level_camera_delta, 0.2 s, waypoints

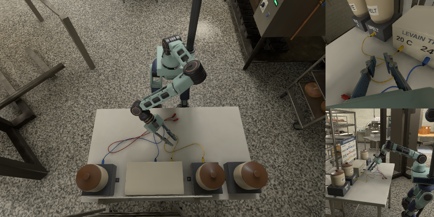R 37 997 289, 66 58 -48, -58 0 -81, 29. Base. Camera 1092, -1 89 45, 100 2 0

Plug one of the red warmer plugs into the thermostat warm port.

R499500513501482501500 B500500500
